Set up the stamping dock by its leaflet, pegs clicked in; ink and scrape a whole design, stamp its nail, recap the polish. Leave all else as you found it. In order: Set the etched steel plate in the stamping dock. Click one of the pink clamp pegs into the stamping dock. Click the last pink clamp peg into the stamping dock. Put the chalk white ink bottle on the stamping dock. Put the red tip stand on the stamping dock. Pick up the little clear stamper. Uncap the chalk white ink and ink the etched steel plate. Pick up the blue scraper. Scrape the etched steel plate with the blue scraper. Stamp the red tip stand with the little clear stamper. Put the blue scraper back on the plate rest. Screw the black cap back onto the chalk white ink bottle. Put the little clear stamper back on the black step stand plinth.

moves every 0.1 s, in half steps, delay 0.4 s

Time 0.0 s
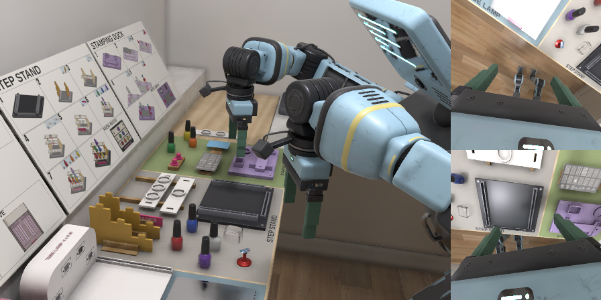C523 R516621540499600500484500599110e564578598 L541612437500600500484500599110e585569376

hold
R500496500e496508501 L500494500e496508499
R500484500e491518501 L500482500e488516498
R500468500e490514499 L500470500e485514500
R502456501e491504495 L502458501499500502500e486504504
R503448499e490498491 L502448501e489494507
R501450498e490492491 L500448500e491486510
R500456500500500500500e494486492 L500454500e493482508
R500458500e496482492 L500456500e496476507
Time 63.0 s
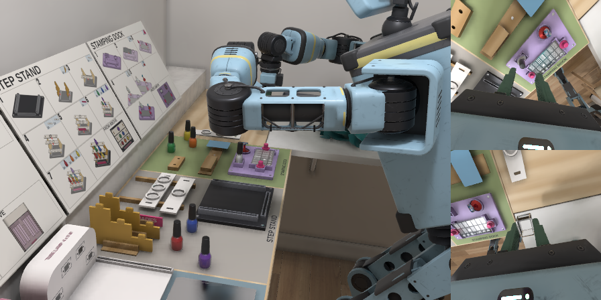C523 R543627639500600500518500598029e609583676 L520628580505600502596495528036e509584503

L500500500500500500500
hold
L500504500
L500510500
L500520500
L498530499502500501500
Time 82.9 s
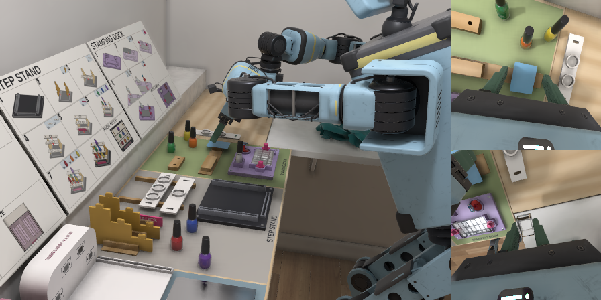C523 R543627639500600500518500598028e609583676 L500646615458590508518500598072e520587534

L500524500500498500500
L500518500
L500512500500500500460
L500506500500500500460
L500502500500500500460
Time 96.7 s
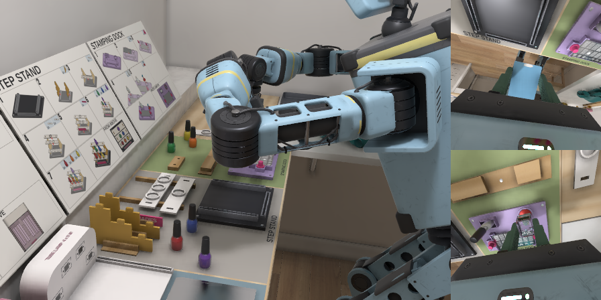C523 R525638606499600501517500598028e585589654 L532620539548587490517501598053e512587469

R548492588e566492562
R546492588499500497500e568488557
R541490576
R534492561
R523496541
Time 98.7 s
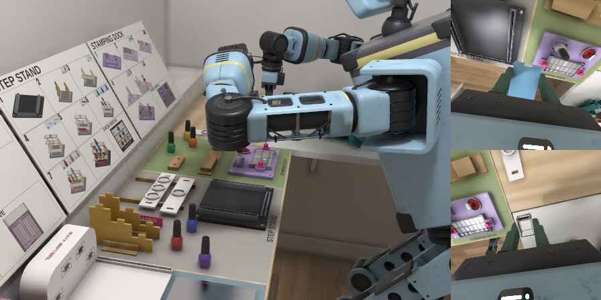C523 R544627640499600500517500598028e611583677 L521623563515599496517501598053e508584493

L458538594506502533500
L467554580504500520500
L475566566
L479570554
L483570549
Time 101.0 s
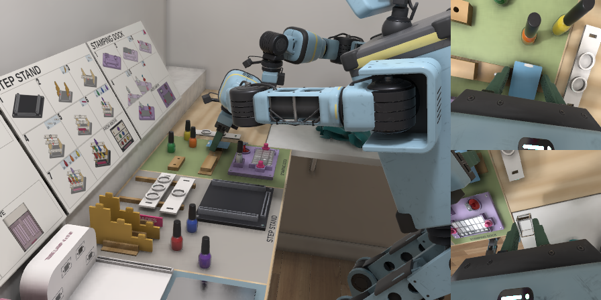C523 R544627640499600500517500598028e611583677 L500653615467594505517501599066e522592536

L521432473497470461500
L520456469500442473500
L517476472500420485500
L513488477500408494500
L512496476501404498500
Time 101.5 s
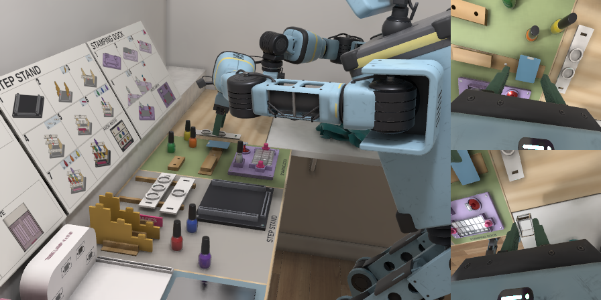C523 R544627640499600500517500598028e611583677 L503637612488599502515500599062e520584535

L512498474500404500500
L512498474500404500500
L512500474501404498500e493520477
L515500473501406498500e493522477
L513502473499404497500
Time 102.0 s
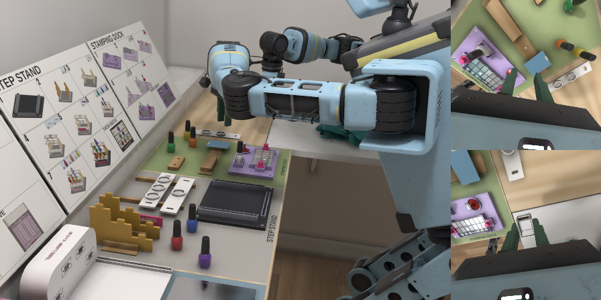C523 R544627640499600500517500598028e611583677 L507630605500600500444500583036e517584529

L512500474500404500500e491498476
L513500473500404500500e490492472
L515500473501404498500
L515500473501404498500
L513500473499404497500e491492474
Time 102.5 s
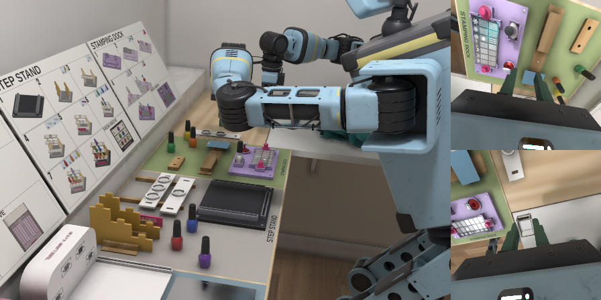C523 R544627640499600500517500598028e611583677 L511630597500600500400500497036e514588520

L512500474499406497500e491488474
L512500474500404500500e493502475
L515500473501404498500e495506475
L513500473501406498500e493488475
L512500474499412497500e494486477
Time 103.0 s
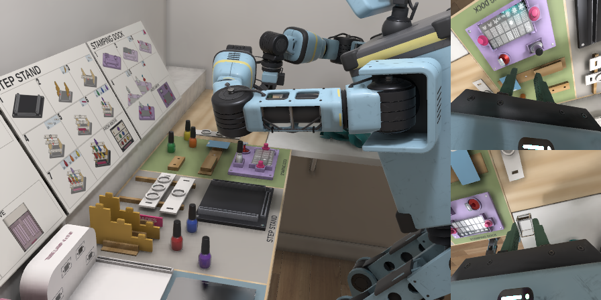C523 R544627640499600500517500598028e611583677 L515630590500600500434500425036e512588514

L511500478499424497500
L507500483500438500500
L505500489500456500500
L504500493500472500500
hold
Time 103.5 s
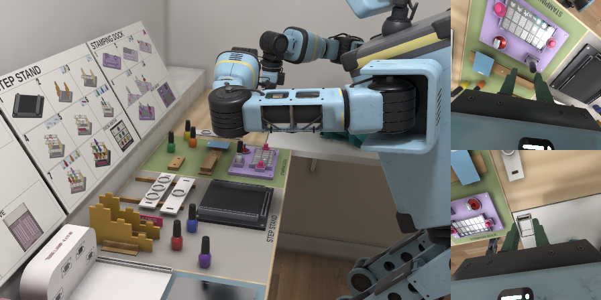C523 R544627640499600500517500598028e611583677 L518630583500600500517500402036e510587507

hold
hold
L500506500
L498514499499500497500
L499526497
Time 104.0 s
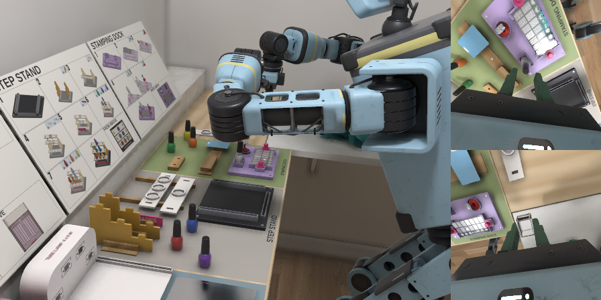C523 R544627640499600500517500598028e611583677 L520630580499600500552501414036e510588504

L501536498
L500538500
L500534500
L500526500
L498516499500500500464
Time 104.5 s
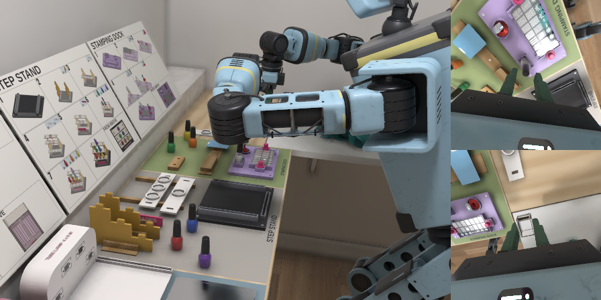C523 R544627640499600500517500598028e611583677 L519634579501600500552499414036e510589504

L500508500
hold
hold
L500500500500506500500
L500500500502546501500
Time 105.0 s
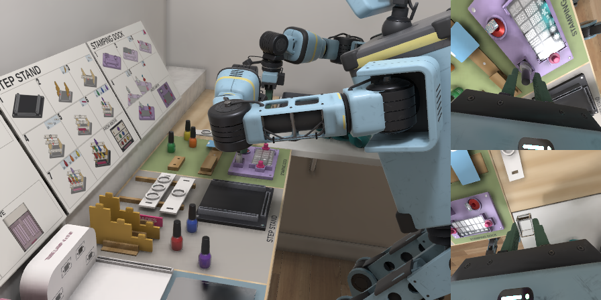C523 R544627640499600500517500598028e611583677 L519641579501600499552499414024e511593503

L500500500502588501500
L500500500499606502500
L500500500499608502500
L500500500500608500500
L500500500502608501500
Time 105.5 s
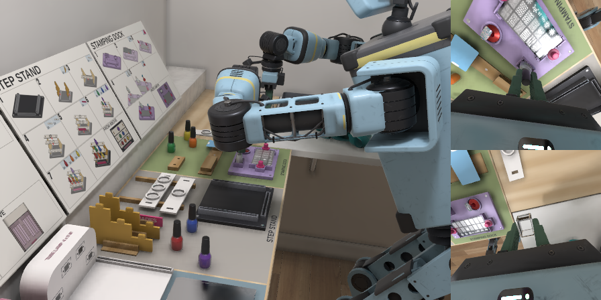C523 R544627640499600500517500598028e611583677 L519641579501600500529500404017e511593503

L500500500502610501500
L500502500500610500500e496484499
L500502500500608500500
L500502500500608500500
L500502500502610501500
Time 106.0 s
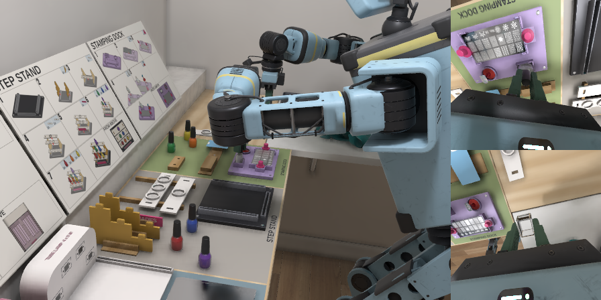C523 R544627640499600500517500598028e611583677 L519642579500600500425500434017e510590503

L500502500502610501500
L500502500500608500500
L500502500500608500500
L500502500500610500500
L500502500500610500500
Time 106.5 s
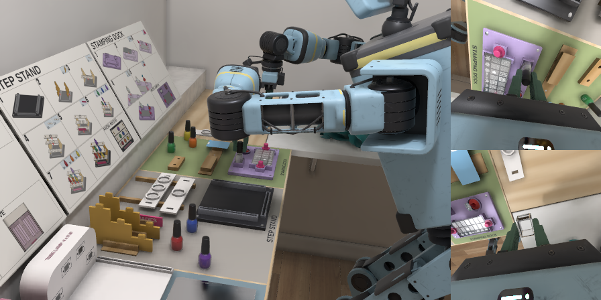C523 R544627640499600500517500598028e611583677 L519642579500600500402500521017e509587503

L500502500500608500500e498488499
L500502500502608501500
L500502500502610501500
L500502500500610500500
L500502500500610500500
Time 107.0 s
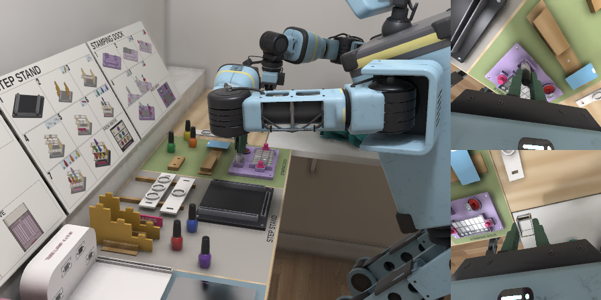C523 R544627640499600500517500598028e611583677 L519642579500600499469501595017e509586503

L500502500499608502500
L500502500501608503500
L500500500500602500510
L500500500500564500500
hold
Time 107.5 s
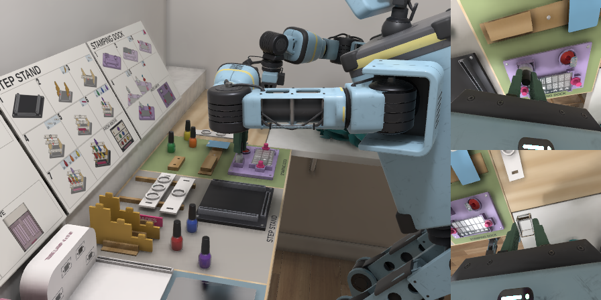C523 R544627640499600500517500598028e611583677 L519642579500600500574500567017e509583503

L500500500
L500500500500500500500
hold
hold
L500500500500454500500e500496500
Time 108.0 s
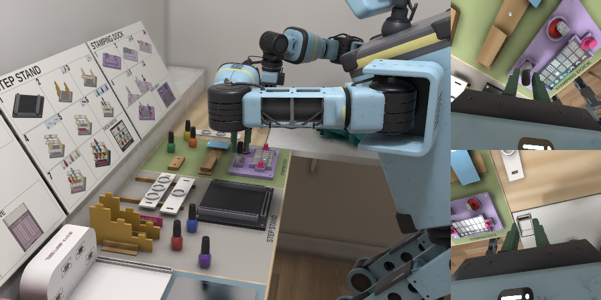C523 R544627640499600500517500598028e611583677 L519642579500600500597500524027e509583503

L500500500500406500500
L500500500501392498500
L500500500501392498500
L500500500498390499500
L500500500498390499500
L500500500500392500500e500500500
L500500500500392500500
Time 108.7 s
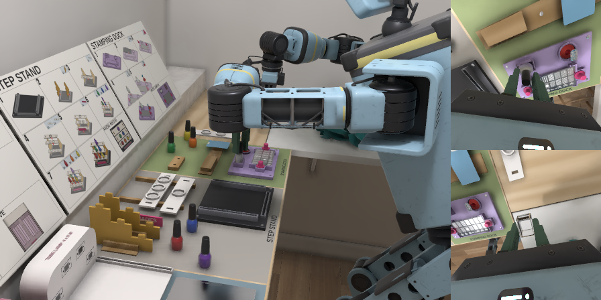C523 R544627640499600500517500598028e611583677 L519642579500600500562500579027e509583503

L500500500501392498500
L500500500501390498500
L500500500500390500500
L500500500500392500500
L500500500500392500500
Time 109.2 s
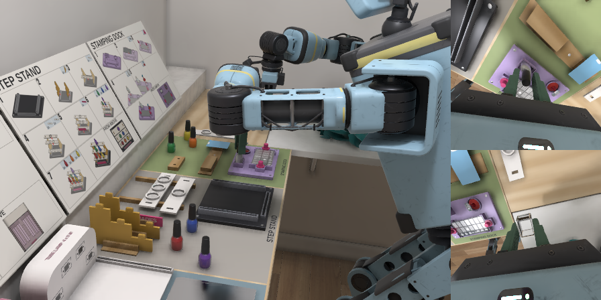C523 R544627640499600500517500598028e611583677 L519642579500600500454500589027e509585503

L500500500498390499500e500504500
L500500500499390497500
L500500500500392500500
L500500500500392500500
L500500500500392500500
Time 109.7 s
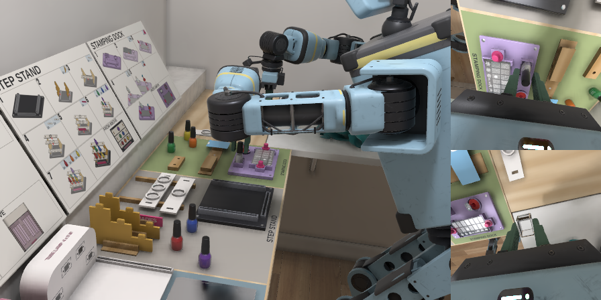C523 R544627640499600500517500598028e611583677 L519642579500600500400500504027e510588503

L500500500500390500500
L500500500500390500500e502506501
L500500500499392497500
L500500500499400497473
L500502500500438500500
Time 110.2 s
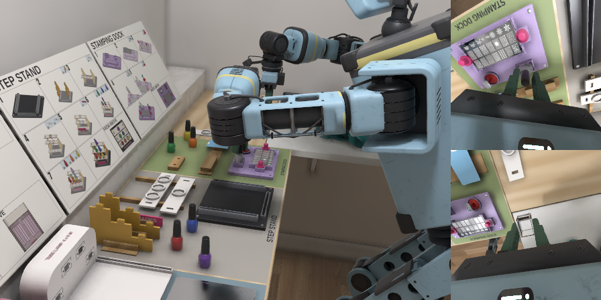C523 R544627640499600500517500598028e611583677 L519642579500600500438500422027e510590503

L500500500500478500500
L500500500
hold
hold
L500500500500508500500
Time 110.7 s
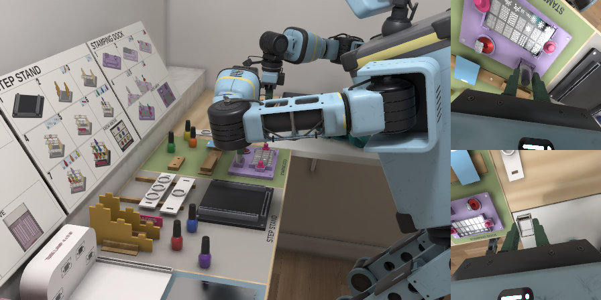C523 R544627640499600500517500598028e611583677 L519642579501600500513500401027e510593503

L500500500499546502500
L500500500499588502500
L500500500502606501500
L500502500502608501500
L500502500500608500500
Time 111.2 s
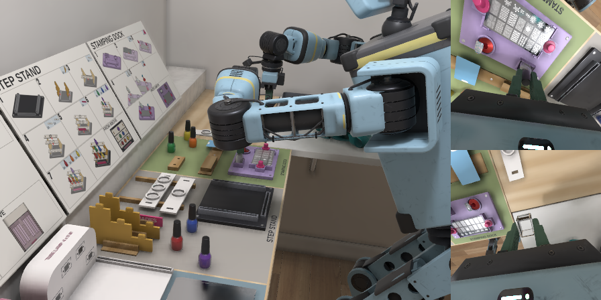C523 R544627640499600500517500598028e611583677 L519642579500600500498500400017e510592503

L500502500500608500500e497484501
L500502500502608501500
L500502500502608501500
L500502500502610501500
L500502500500610500500
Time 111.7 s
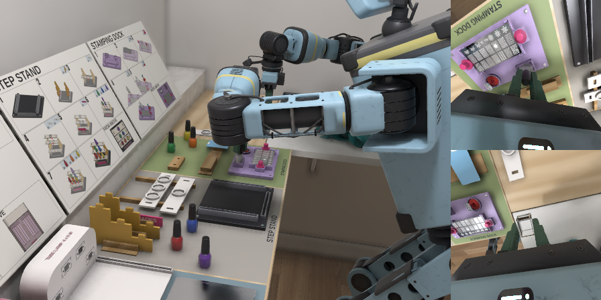C523 R544627640499600500517500598028e611583677 L519642579501600499413500450017e510589503

L500502500500608500500
L500502500502600501500
L500502500502562501500
L500502500500522500500
hold
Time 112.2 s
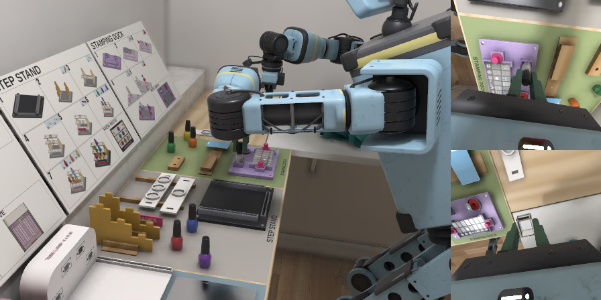C523 R544627640499600500517500598028e611583677 L519642579500600499413501549017e509587503

hold
L500502500500522500500
L500502500500546500500
L500502500500554500500
L500502500500554500500
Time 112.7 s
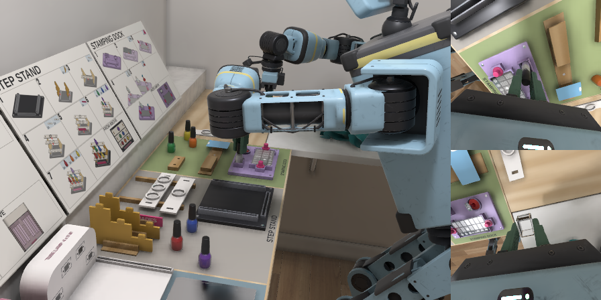C523 R544627640499600500517500598028e611583677 L519642579500600500431500572017e509586503

L500502500500554500500
L500502500500554500500
L500502500500554500500e498490499
L500502500500554500500
L500502500500554500500
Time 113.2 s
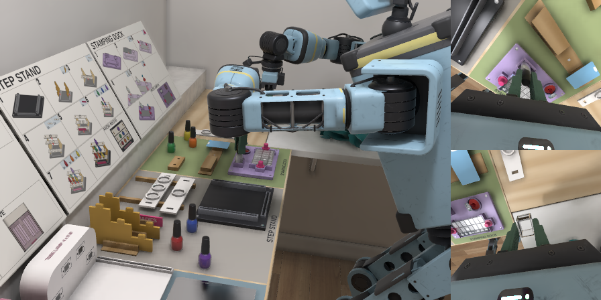C523 R544627640499600500517500598028e611583677 L519642579500600500467500594017e509586503

L500502500500552500500
L500502500501540498500
L500500500501526498500
L500500500500498500500
hold
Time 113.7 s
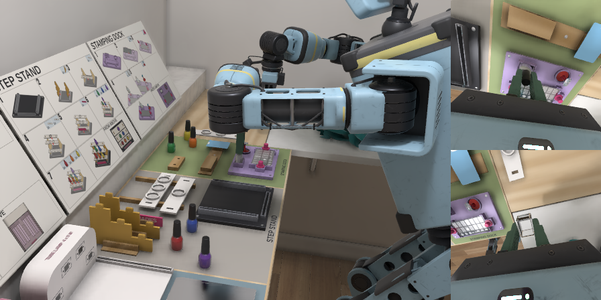C523 R544627640499600500517500598028e611583677 L519642579500600500518500598017e509584503

hold
hold
hold
L500500500500492500500
L500500500500486500500
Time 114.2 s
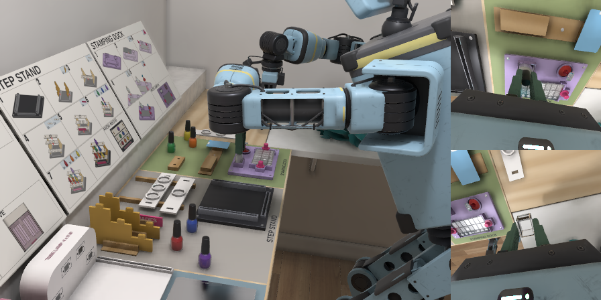C523 R544627640499600500517500598028e611583677 L519642579500600500528500596017e509584503

L500500500500482500500
L500500500500480500500
L500500500500480500500
L500500500500484500511
L501500498500490500500
hold
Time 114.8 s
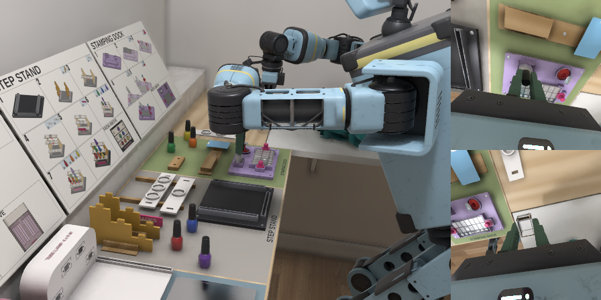C523 R544627640499600500517500598028e611583677 L519642579500600500517500598017e509584503

L500500500
L500498500
L500490500
R500498500498502499500 L500476500
R498492493492508500500 L500454500
R493484487482518498500 L497436501505502497531
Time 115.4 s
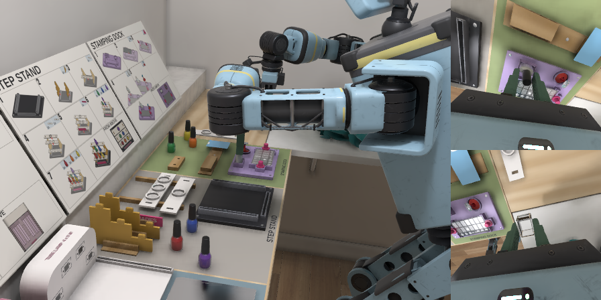C523 R544627640499600500517500598028e611583677 L519642579500600500507500600028e509585503

R490470478466534496500 L491424501530504484500
R485456468452548493500 L484416503558508470500
R479446460444556493500 L481412500571510461500
R477444459440560492500 L479408500575510460500
R477442466438560489500e524516510 L479404502577510461500e519542412
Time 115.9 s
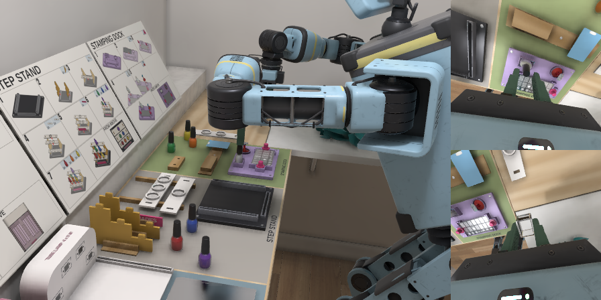C523 R544625639500600493524507597028e611584677 L519633579501600502508498600033e509580502

R477442468437558487500e526516510 L479400500577510461500
R478442468438552477500 L479400500577510461500
R480442469437546466500 L480406502574510462500
R480444471437542461500 L493424523566504468500
R477444472437542461500 L507444544553496477500
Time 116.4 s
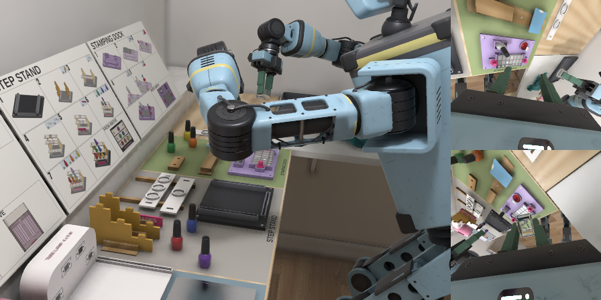C523 R538611629490583446569545557028e615587678 L515608580534574558505437578059e511587475

R477446472437542461500 L520468557536492484500
R478452470437542461500 L525486556524490491500
R472460462442536463500e515526498 L521496542514492496500
R465466451447528467500e500520494 L513500525507494498500
R464478441456522472500 L505500512
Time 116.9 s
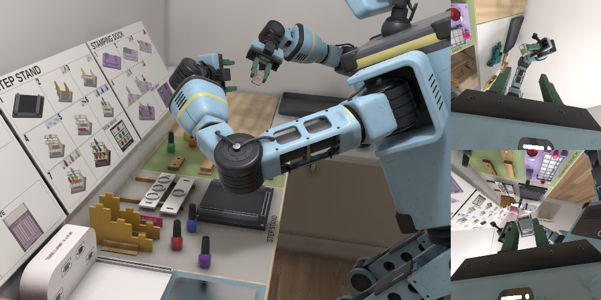C523 R532593619474541412595530486028e619595678 L513584586551510585482404522059e516606475

R466490439465516477500
R474496454473510485500
R484500472484506491500
R491500487493502496500
hold
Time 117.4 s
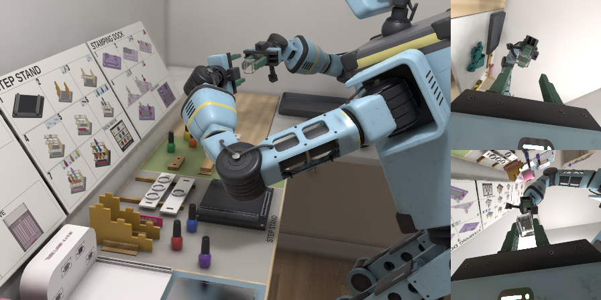C523 R524584608457509410589488457028e619600677 L517583594547501588478403513059e517610478

R501500498
hold
hold
L501502504
L503506511
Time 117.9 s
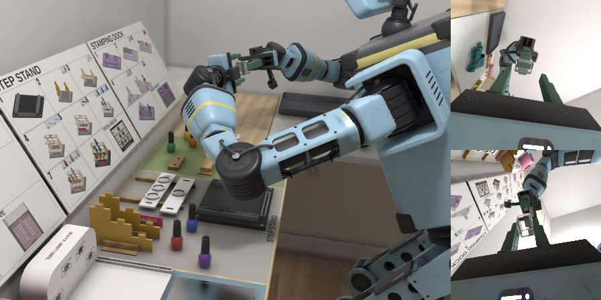C523 R520583601453500411586474455028e616604674 L517583594547501588477403513059e517610478

L504508520
L504508526
L508506528e497498518
L511502524e495496515
L509500518e498498512
L507500513e500500508
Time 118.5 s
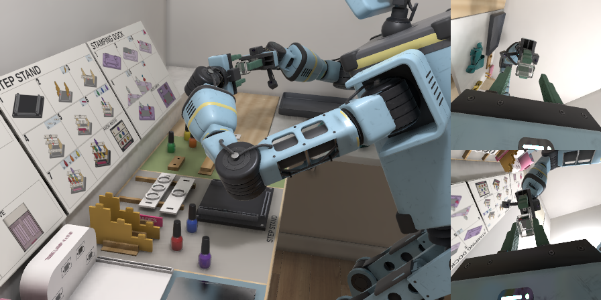C523 R520583601453500411586474455028e616604674 L517585597547501588477403513059e517610480

Le499500502
hold
hold
L500500500500498500495
hold
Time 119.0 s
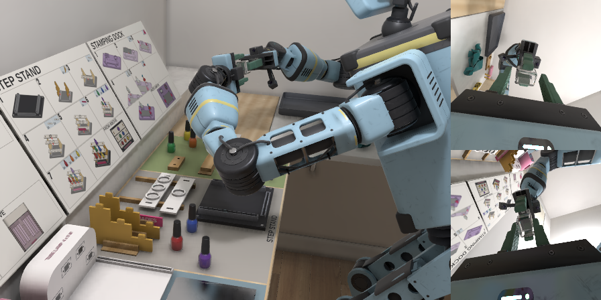C523 R520583601454500411586474455028e616604674 L519585603547501588477403513059e516610485

L500500500500500500495
hold
L500500500500500500495
hold
L500500500500500500495
hold
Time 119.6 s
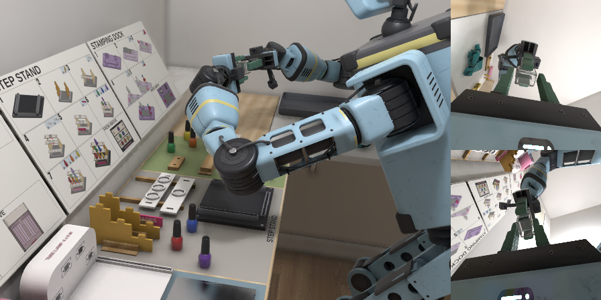C523 R520583601454500411586474455028e616604674 L519585603546501589477403512049e516610484

L500500500500500500495
hold
L500500500500500500495
hold
hold
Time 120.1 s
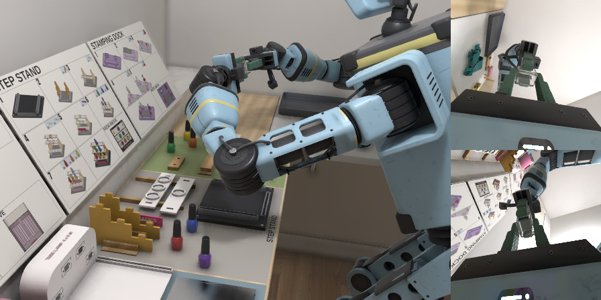C523 R520583601453500411586474455028e616604674 L519585603546501589477403513038e516610484

R500500500500500500512 L500500500500500500504
hold
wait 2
R503500505 L497500495
R506500514 L493500487
R514500529500500500540 L489504469496500499500
